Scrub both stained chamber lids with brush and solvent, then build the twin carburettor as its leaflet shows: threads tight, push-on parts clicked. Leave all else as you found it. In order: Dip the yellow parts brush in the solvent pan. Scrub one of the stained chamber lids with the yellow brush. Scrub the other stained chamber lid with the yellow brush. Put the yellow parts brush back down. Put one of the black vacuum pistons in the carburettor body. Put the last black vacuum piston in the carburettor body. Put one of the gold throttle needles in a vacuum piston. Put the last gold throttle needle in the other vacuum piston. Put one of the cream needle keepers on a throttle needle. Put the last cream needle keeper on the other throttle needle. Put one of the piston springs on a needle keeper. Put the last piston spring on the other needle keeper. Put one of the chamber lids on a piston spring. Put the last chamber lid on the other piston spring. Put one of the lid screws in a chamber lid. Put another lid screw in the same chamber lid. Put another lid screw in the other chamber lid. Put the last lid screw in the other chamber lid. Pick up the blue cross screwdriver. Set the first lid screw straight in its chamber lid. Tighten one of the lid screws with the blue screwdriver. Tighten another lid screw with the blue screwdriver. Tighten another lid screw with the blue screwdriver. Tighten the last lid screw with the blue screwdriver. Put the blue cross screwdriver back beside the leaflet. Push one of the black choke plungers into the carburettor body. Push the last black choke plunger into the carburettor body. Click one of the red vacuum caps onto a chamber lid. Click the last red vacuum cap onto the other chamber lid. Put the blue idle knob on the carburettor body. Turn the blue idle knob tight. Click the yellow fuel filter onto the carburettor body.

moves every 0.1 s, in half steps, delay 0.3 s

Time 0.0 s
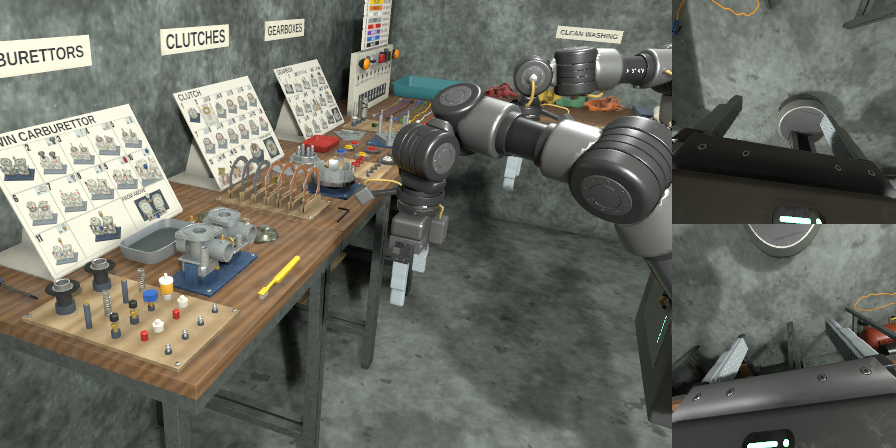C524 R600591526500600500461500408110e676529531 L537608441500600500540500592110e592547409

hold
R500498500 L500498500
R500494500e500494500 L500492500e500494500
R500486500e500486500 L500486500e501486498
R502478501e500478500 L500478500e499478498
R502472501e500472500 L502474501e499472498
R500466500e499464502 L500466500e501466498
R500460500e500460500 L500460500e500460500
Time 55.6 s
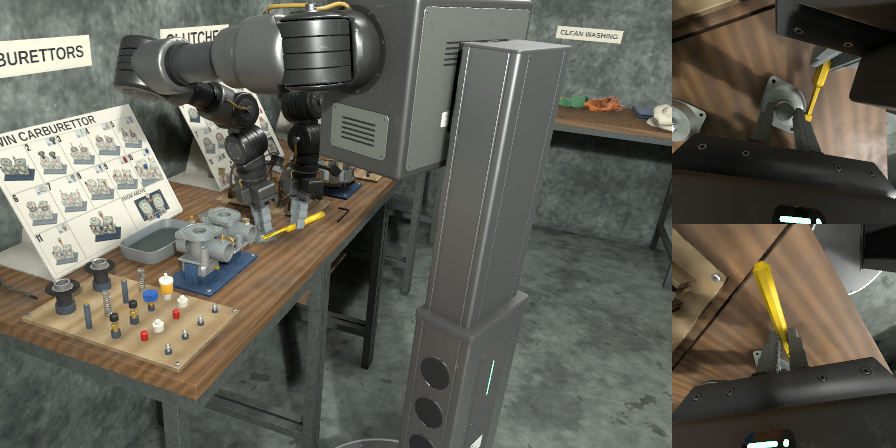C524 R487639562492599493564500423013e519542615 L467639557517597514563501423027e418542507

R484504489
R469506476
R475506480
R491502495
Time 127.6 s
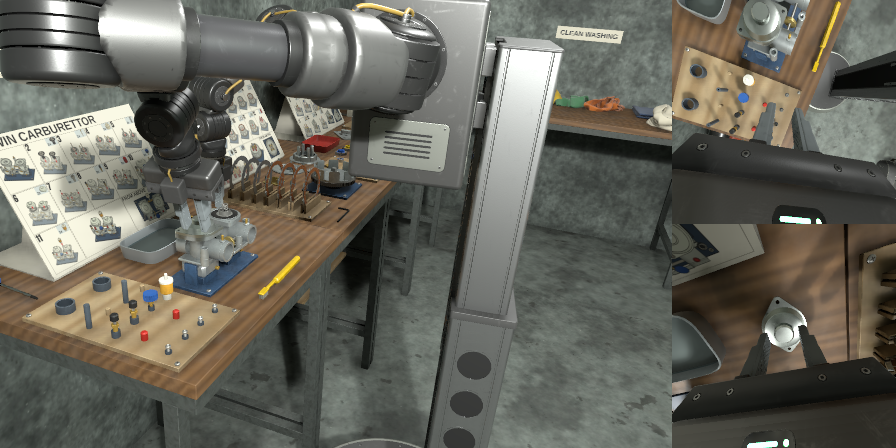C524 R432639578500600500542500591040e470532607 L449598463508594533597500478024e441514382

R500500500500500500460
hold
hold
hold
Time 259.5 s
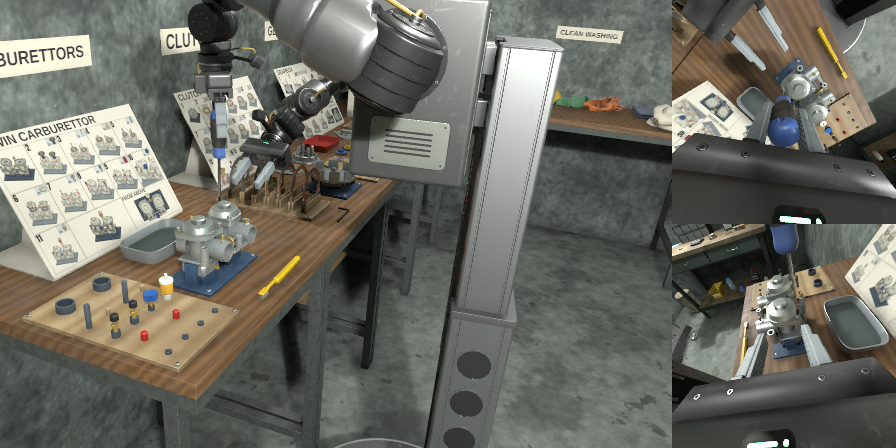C524 R457607543467542416407500537048e521551644 L447577531504600502544500410033e442489471

hold
hold
L498508499
hold
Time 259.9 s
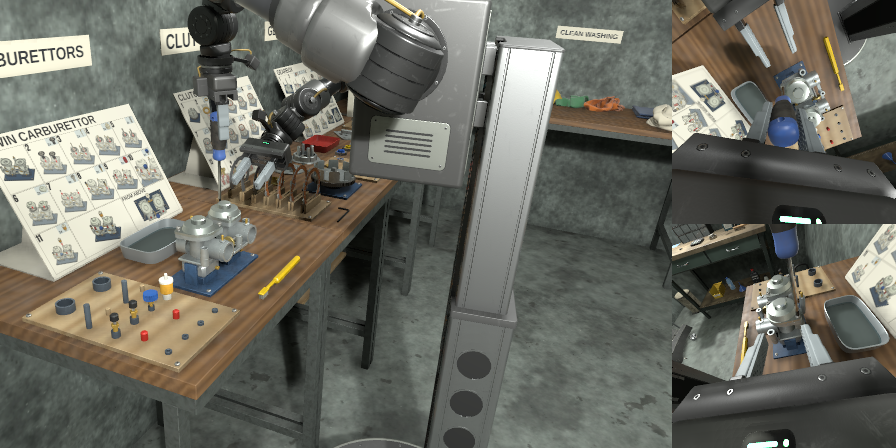C524 R458607543467542416407500537048e521551644 L447577532504600503548500412033e442490471

L498508499500508500500
L501508496500548500500
L501510496500592500500e516478511
L499510496499616502500
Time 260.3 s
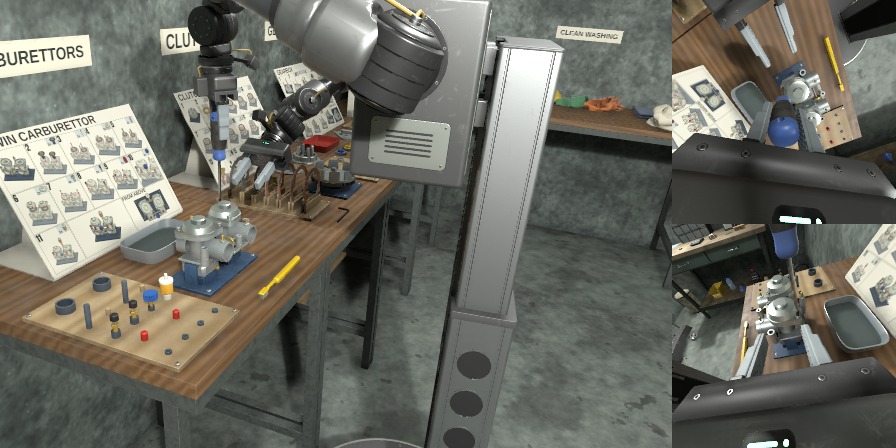C524 R458607543467542416407500537048e521551644 L447577532504600502548500412033e442490471

L499510496499622502500
L499510496499624502500
L497510497500622500500
L495510496500624500500
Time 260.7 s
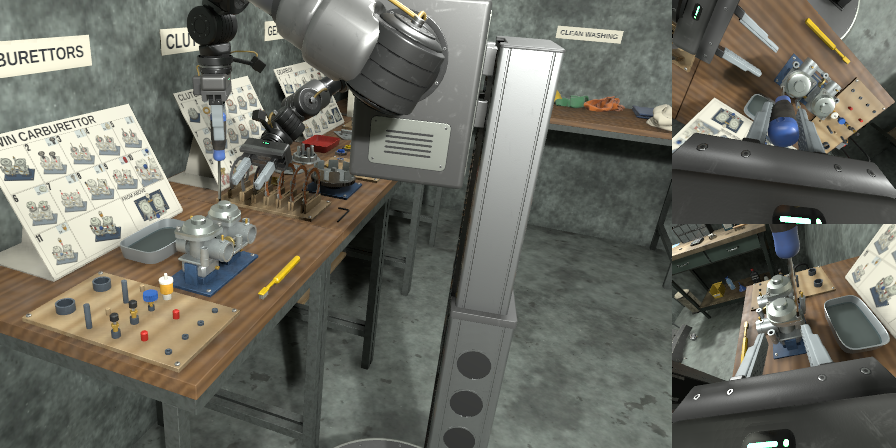C524 R458607543467542416407500537048e521551644 L447577531505600500485501401033e445484473

L494510498500624500500e528474519
L496512499499622502500
L496512501499622502500e515488513
L496512501500622500500e501502504
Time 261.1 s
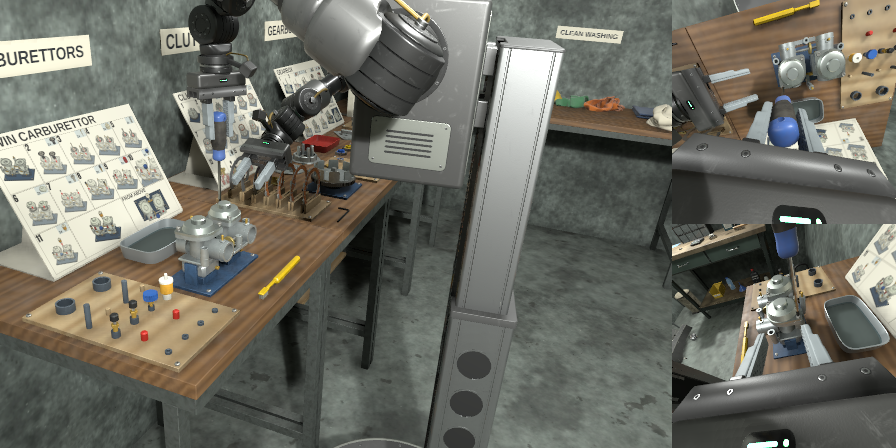C524 R458607543467542416407500537048e521551644 L446577530503600497414501448033e450479476

L493512502500614500500e499502502
L496512501501576498500
L498512499500534500500
hold
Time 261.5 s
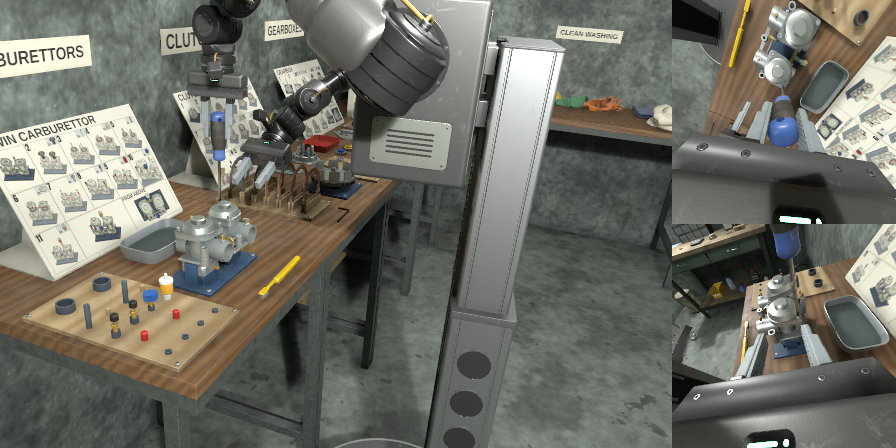C524 R458607543467542416407500537048e521551644 L445577530498600496405500531033e453476477

hold
L500502500500490500500
L500492500500472500500
L502490501500438500500
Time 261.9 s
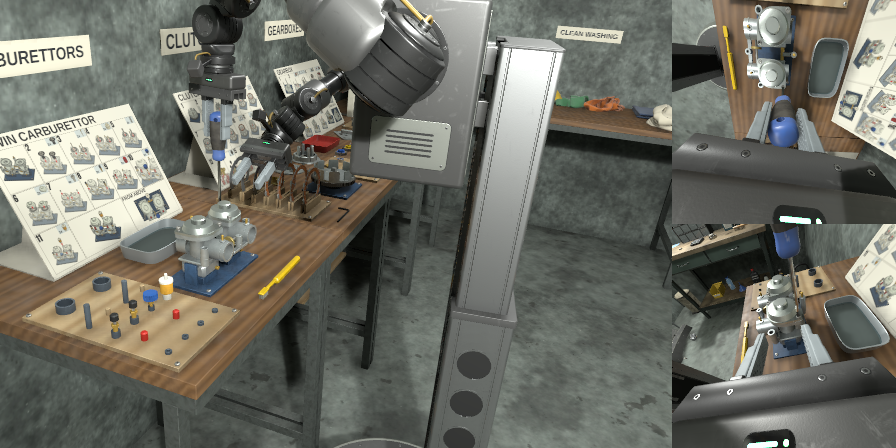C524 R458607543467542416407500537048e521551644 L445577530498600496414500551033e453476477

L504494499500410500500
L505498497500396500500
L504500499500394500500
L504500501500392500500
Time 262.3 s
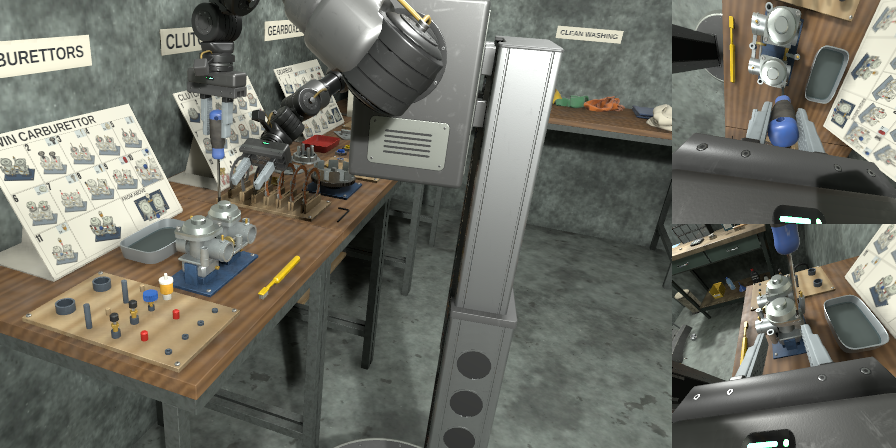C524 R457607543467542416407500537048e521551644 L445576530499600496402500521033e451478476

L504500501500392500500
L504500501500394500500e482522489
L504500501500400500500
L502502501500436500500
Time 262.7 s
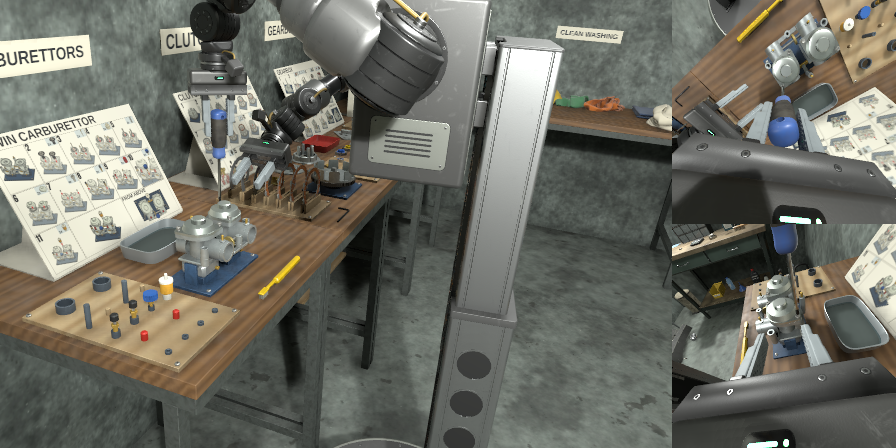C524 R457607543467542416407500537048e521551644 L446576530503600496416500446033e446484474

L502508501500476500500
L500510500
L500510500
hold
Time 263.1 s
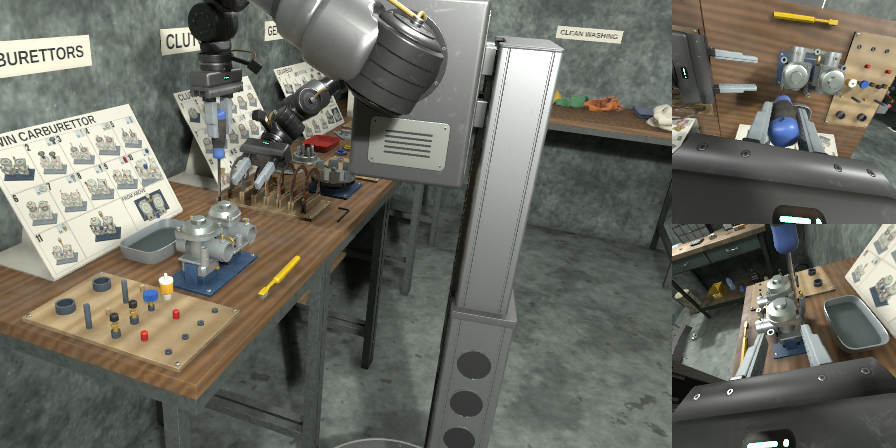C524 R458607543467542416407500537048e521551644 L447577530504600498459500409033e444487473

hold
hold
hold
L498508499500548500500
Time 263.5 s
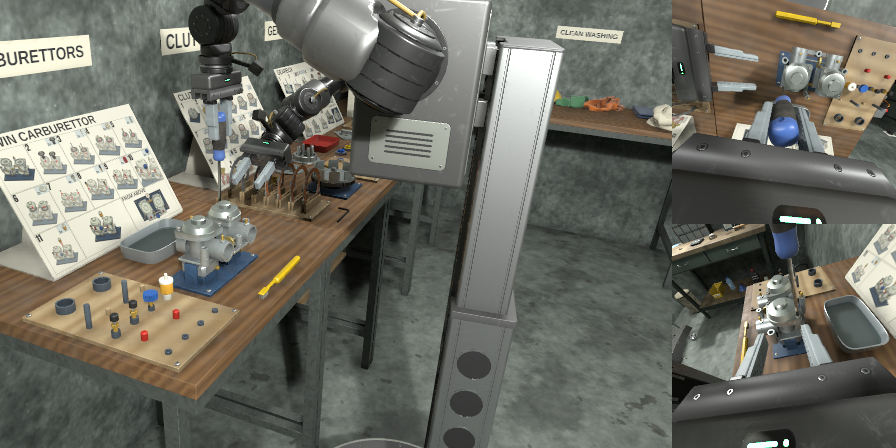C524 R458607543467542416407500537048e521551644 L447577530504600498459500409033e444488473

L497510497500594500500
L497510497500616500500
L497510497499622502500
L496510499500622500500e527470516
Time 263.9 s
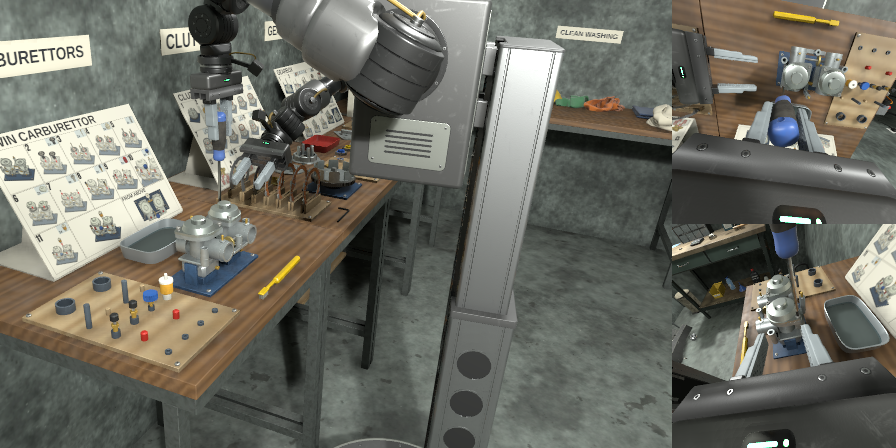C524 R458607543467542416407500537048e521551644 L447577530504600498441500419033e445486474

L494510500500624500500
L496510501500624500500
L498512501499626502500
L497512503500626500500e510490507
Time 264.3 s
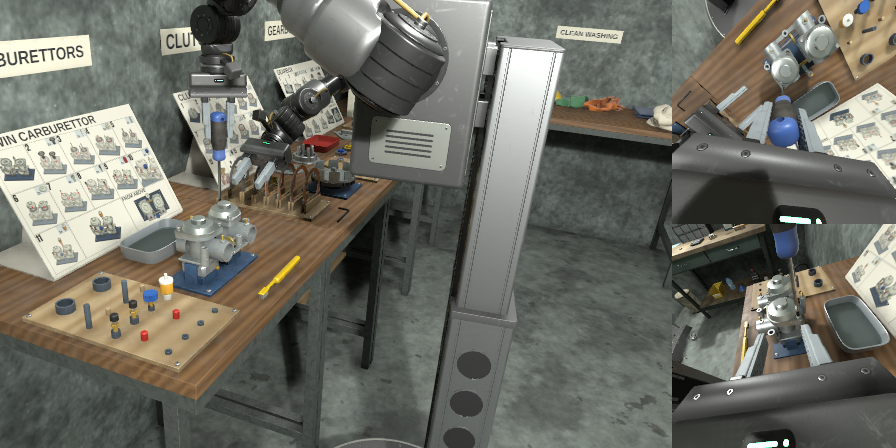C524 R458607543467542416407500537048e521551644 L446577530501600496401501489033e450480476

L497510503500618500500e505494504
L498510501500580500500
L498510499500536500500
hold
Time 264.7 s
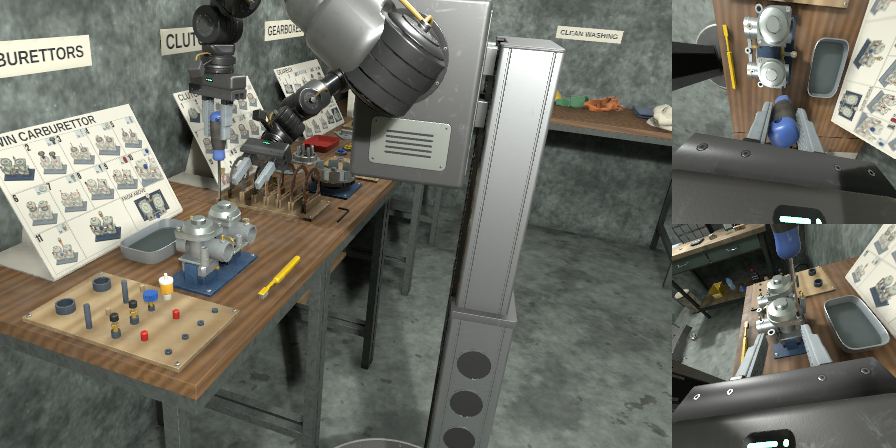C524 R458607543467542416407500537048e521551644 L445578530497600497425500566033e453476477

hold
L500510500499526502500e494512500
L498510499499542502500e492512500
L498510499500550500500
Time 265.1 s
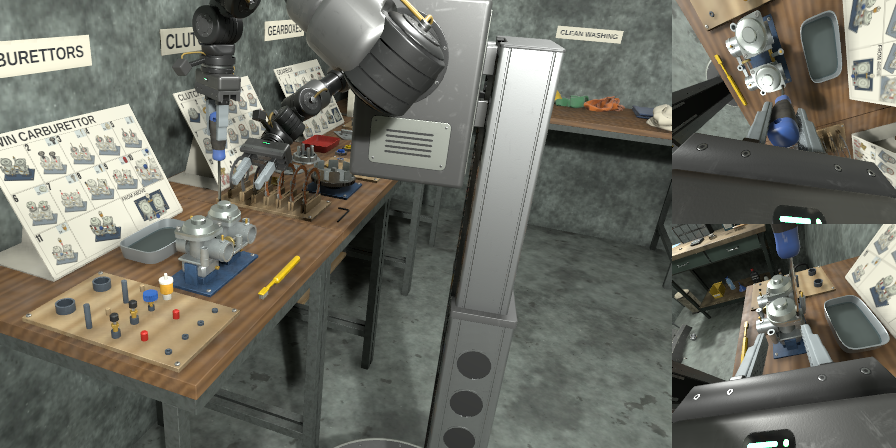C524 R458607543467542416407500537048e521551644 L445578531497600498441500581032e453475477

L498510501500550500500
L500510500499536502500
L500510500
hold
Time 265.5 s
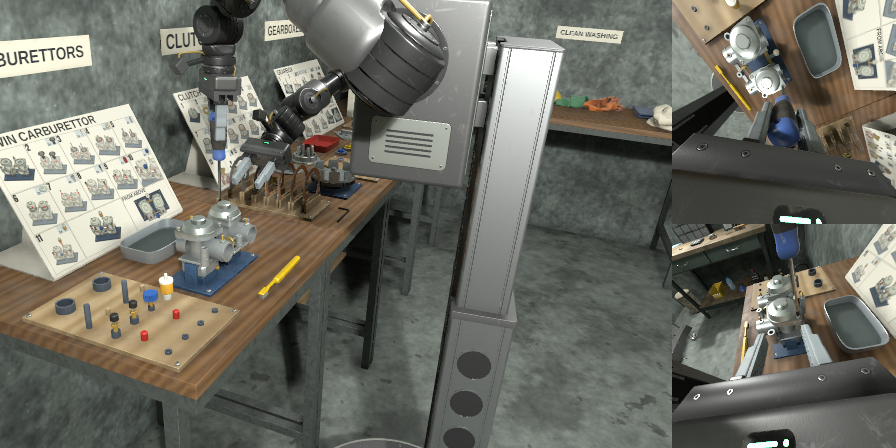C524 R458607543467542416407500537048e521551644 L445578531497600499459500591033e452476476

hold
L498500499500498500500
L499488498500478500500
L499478498500440500500
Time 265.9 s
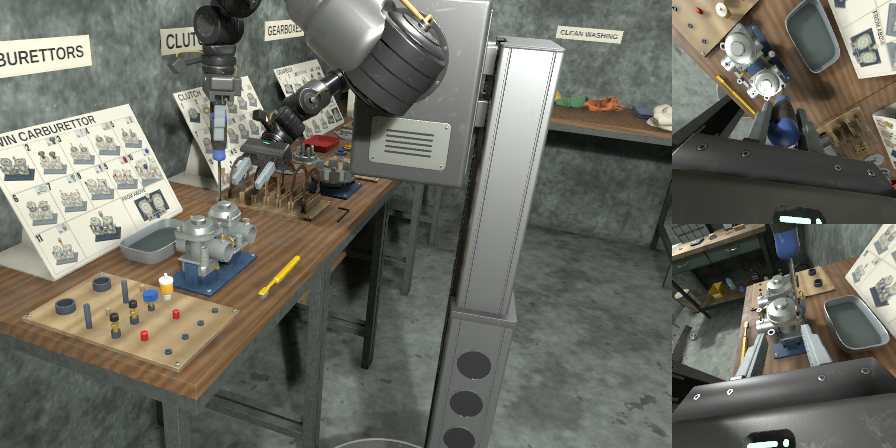C524 R458607543467542416407500537048e521551644 L445578531496600499466500594032e453476476

L503470497500406500500
L506472493498392499500
L507474492498388499500
L507480490500386500500
